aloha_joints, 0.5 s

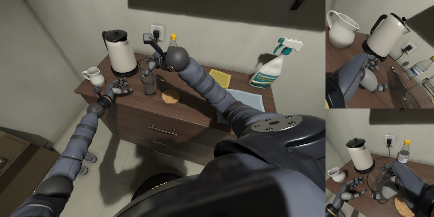R joints 30 35 -23 125 22 -87 89, 567 -188 177, 40 51 -76, 79 -61 0, 72, tips 13 5 125, 23 96 127, 4 87 126, -13 87 122, -28 91 109. L joints 35 7 -43 66 79 -16 29, 653 -96 43, 9 -97 -24, -100 -9 -1, 61, tips 12 -8 123, 20 -97 126, 4 -72 125, -12 -81 122, -27 -92 108. Torso joints 677. Camera 113 -34 557, 50 -26 -83, -46 -89 0
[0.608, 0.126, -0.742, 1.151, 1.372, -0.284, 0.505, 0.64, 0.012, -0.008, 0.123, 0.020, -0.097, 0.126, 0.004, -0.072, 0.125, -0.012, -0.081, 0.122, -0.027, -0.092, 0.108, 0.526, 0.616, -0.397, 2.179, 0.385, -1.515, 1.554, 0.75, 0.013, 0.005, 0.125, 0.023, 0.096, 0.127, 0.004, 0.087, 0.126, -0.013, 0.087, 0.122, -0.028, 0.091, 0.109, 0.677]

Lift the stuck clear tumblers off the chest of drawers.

[0.611, 0.120, -0.743, 1.136, 1.378, -0.288, 0.502, 0.63, 0.012, -0.009, 0.123, 0.020, -0.098, 0.126, 0.004, -0.071, 0.125, -0.012, -0.082, 0.122, -0.027, -0.086, 0.109, 0.131, 0.819, -0.168, 2.287, 0.441, -1.276, 1.555, 0.57, 0.020, 0.061, 0.111, 0.020, 0.071, 0.128, 0.005, 0.063, 0.120, -0.012, 0.086, 0.121, -0.028, 0.091, 0.109, 0.677]
